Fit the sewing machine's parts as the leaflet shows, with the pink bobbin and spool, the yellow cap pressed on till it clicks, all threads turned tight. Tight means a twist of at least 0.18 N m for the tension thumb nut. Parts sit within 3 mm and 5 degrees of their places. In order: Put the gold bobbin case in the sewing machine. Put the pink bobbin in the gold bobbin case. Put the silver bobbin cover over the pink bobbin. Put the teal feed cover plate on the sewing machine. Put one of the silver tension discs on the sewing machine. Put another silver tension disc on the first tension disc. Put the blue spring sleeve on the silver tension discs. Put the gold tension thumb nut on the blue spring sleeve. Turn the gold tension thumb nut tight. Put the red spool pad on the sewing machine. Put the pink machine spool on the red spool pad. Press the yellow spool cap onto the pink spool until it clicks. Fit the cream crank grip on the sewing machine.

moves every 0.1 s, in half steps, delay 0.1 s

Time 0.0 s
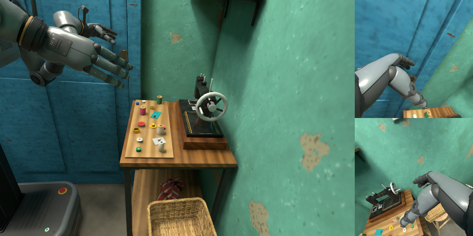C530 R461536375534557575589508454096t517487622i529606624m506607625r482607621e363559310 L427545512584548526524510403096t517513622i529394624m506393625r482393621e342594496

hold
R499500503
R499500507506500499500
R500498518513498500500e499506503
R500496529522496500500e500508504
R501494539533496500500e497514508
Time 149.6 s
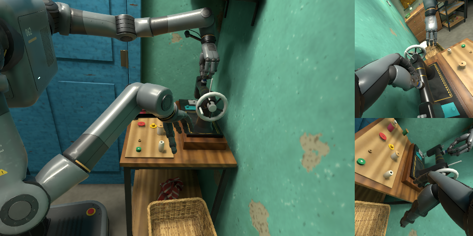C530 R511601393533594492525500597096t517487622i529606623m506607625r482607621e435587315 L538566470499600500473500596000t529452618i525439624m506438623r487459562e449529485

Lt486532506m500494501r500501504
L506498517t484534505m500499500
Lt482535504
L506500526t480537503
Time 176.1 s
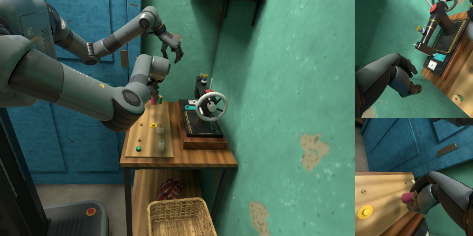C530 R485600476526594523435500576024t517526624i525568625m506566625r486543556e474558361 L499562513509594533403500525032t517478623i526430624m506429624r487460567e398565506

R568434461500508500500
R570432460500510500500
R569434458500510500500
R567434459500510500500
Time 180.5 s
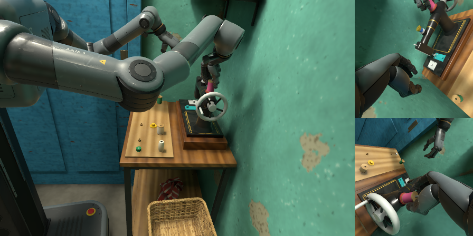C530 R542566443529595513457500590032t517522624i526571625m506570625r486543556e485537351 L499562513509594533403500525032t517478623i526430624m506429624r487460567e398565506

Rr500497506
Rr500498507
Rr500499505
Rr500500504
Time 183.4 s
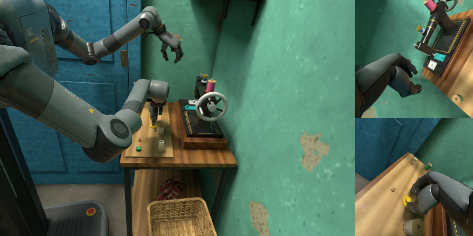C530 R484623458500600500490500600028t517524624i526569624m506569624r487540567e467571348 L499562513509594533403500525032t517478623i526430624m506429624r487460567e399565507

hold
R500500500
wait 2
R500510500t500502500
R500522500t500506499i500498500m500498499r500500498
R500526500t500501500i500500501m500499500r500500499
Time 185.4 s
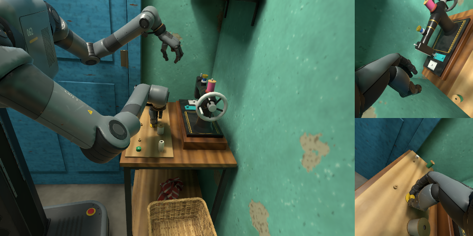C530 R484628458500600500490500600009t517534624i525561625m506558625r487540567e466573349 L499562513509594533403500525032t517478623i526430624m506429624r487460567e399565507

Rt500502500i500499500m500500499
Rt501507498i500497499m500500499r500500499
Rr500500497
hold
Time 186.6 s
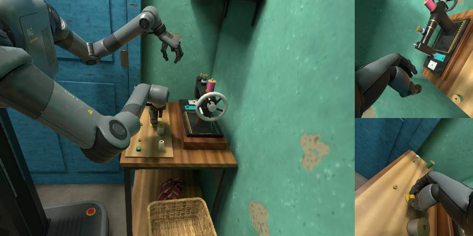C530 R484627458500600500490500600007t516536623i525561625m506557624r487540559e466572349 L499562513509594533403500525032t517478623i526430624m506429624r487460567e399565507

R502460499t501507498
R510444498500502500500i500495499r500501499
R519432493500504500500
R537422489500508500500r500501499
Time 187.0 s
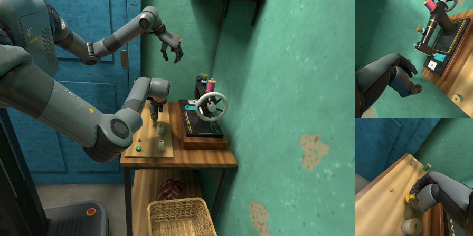C530 R485617458500600500491500600006t516536623i525561624m506556624r487542557e469569347 L499562513509594533403500525032t517478623i526430624m506429624r487460567e399565507

R553412486500510500500t501508498r500501499
R560410482500512500500
R560408482500512500500i500494498m500497499
R565408483500512500500t501508498
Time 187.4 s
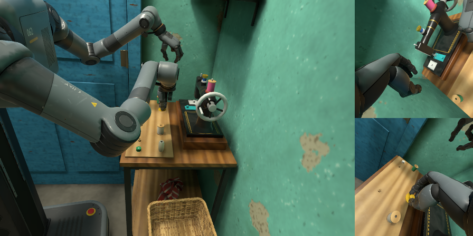C530 R497599455500600501499499600006t516536623i525561625m506556624r486543556e475562346 L499562513509594533403500525032t517478623i526430624m506429624r487460567e399565507

R567410482500512500500t501509498
R568414481498514501500
R568416481498514501500t502509497
R570416480500512500500e524446504
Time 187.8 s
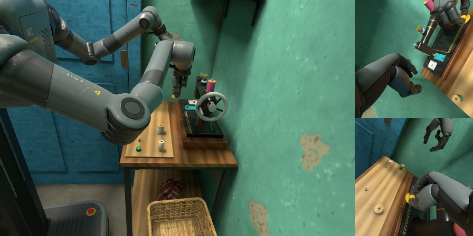C530 R511580451500600500509500600006t516536623i525561625m506556624r486543556e480552347 L499562513509594533403500525032t517478623i526430624m506429624r487460567e399565507

R574420478500512500500
R580422477500512500500
R578428478500512500500
R576432479502512499500
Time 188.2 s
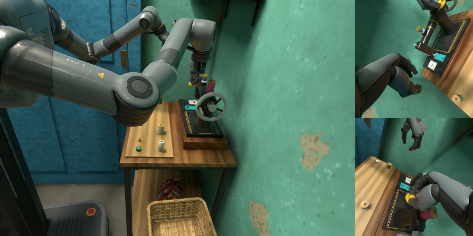C530 R528563447500600500518500598006t517536623i525561625m506556624r486543556e484540350 L499562513509594533403500525032t517478623i526430624m506429624r487460567e399565507

R568440481500510500500
R550470485499508498500
R530502493
R514512496
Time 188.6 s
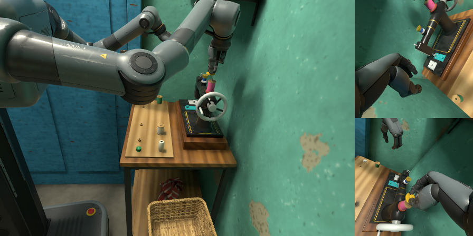C530 R541554443500600500524500597006t517536623i525561625m506556624r486543556e485534353 L499562513509594533403500525032t517478623i526430624m506429624r487460567e399565507

hold
hold
hold
hold
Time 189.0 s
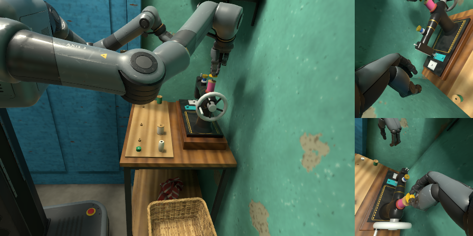C530 R542555443500600500525500597006t517536623i525561625m506556624r486543556e485534353 L499562513509594533403500525032t517478623i526430624m506429624r487460567e399565507

hold
hold
R498508496503502501500
R497514495504502503500
R499516494504500503500
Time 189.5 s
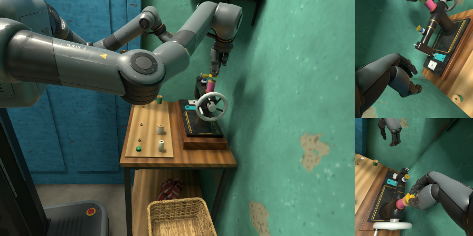C530 R542555443500600501525499597006t517536623i525561625m506556624r486543556e485534352 L499562513509594533403500525032t517478623i526430624m506429624r487460567e399565507

R499514498
hold
hold
hold
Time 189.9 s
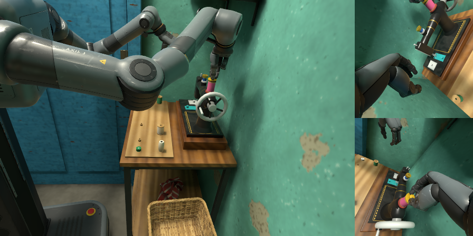C530 R542558442499600502525498597006t517536623i525561625m506556624r486543556e485536351 L499562513509594533403500525032t517478623i526430624m506429624r487460567e399565507

hold
R500506500t501511497i499492498m500495498r500500501
R500512500t502519493i499488496m500492496
R500516500t503523491i499486495m500490495
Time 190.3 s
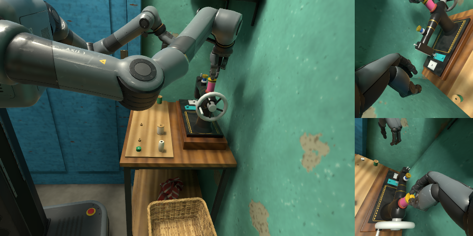C530 R542559442499600502525498597005t516536623i525560625m506556624r486543557e485537351 L499562513509594533403500525032t517478623i526430624m506429624r487460567e399565507

R500516500t504524490i499486494m500490495
R500522500
R500528500r500500499
R502532499i499486495
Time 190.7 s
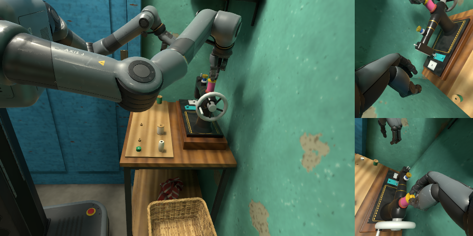C530 R541560442500600503525497597004t516537623i525560624m506554623r486543557e485538351 L499562513509594533403501525032t517478623i526430624m506429624r487460567e399565506

R500536500
R501538502
hold
hold
hold
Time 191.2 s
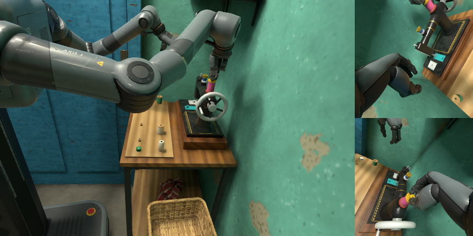C530 R541560442500600503525497597004t516537623i525560624m506555623r486543556e485538351 L499562512509594533403501525032t517478623i526430624m506429624r487460567e399565506

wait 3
R501524502t503520492i499488496m500492496
R501510502t503517494i499490497m500494497
R501504502t502514495i499491497
R501500502t502513496i499492498m500495498
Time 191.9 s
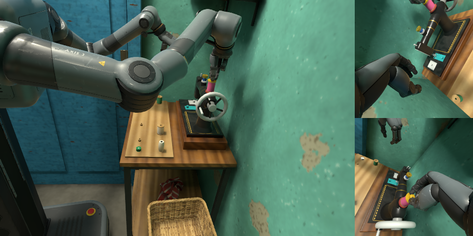C530 R542559442499600502525498597004t516537623i525561625m506555623r486543556e485537351 L499562513509594533403500525032t517478623i526430624m506429624r487460567e399565507

R498498501t502512496m500496498
R498496501i499493498m500497499
Rt502511497
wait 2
Rt501505498i500497499m500498499
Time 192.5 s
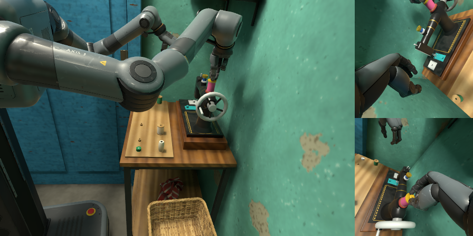C530 R542559442499600502525498597007t516535623i525561626m506556624r486543556e485537351 L499562513509594533403500525032t517478623i526430624m506429624r487460567e399565507

Rt500500499i500500501m500499500
Rt500499500i500501500m500501500
Rt500499500i500502500m500502500
Rt500498500i500502499m500503499
Rt500498500i500503500m500503500
Rt500493500i501506500m500510500r500499504
R500500500t501494500i500503500r500499505
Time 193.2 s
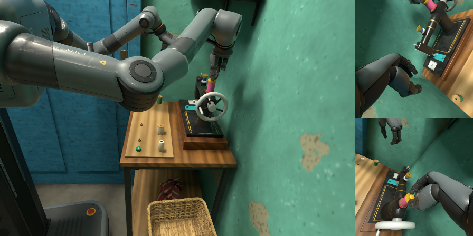C530 R542559442499600502525498597012t516533623i525564625m506559624r486543556e485537351 L499562513509594533403500525032t517478623i526430624m506429624r487460567e399565507

Rm500506500r500500506
Rr500499506
Rr500499505
hold
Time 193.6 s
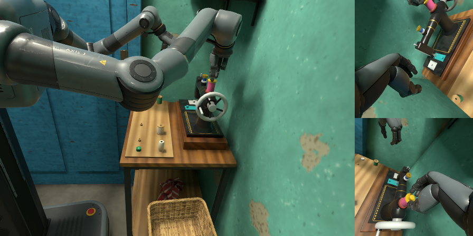C530 R542559442499600502525498597023t517527623i525567625m506567624r487542563e485537351 L499562513509594533403500525032t517478623i526430624m506429624r487460567e399565507

Rr500499502
hold
hold
R490478498499498498500t500494500i501506499m500506500
R474462497499494498500
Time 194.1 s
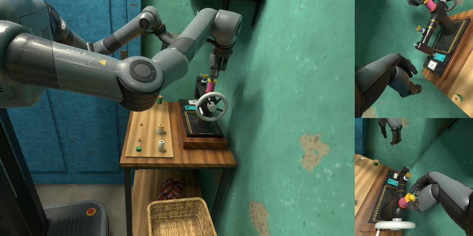C530 R541557442499600502524498597025t517526623i525567625m506568624r487540566e485537351 L500562513509594533403500525032t517478623i526430624m506429624r487460567e399565507

R445478491499488494500i500505500
R420512485502482490500e492538442
R418546472500476487500
R433566466499472485500
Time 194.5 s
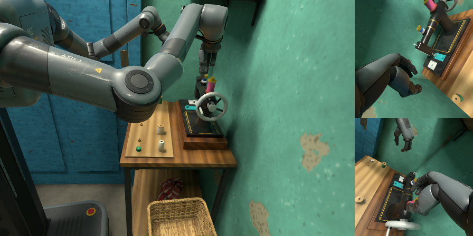C530 R527558439507600503512497599034t517522623i526573625m506573624r487540566e484543341 L499562513509594533403501525032t517478623i526430624m506429624r487460567e398565506

R444580460500472487500
R447588459500472487500
R449588458500474487500
R451588457500474487500
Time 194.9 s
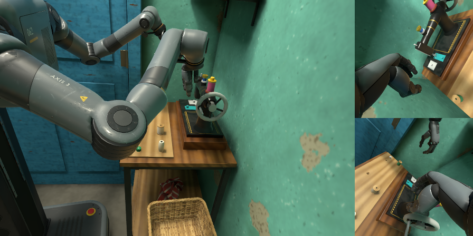C530 R515576430517598506491496600034t517522623i526573625m506573624r487540566e477555327 L500562513509594533403500525032t517478623i526430624m506429624r487460567e398565506

R451588457500474487500
R450588460500474487500
R450586460500476487500
R452588459498476487500
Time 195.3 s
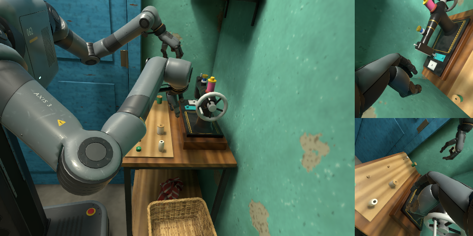C530 R505595421525596510472497596034t517522623i526572625m506573624r487540566e467563314 L499562513509594533403500525032t517478623i526430624m506429624r487460567e398565506

R454584460499476489500
R459580464499478489500
R474568477501486493500
R487554491501494497500
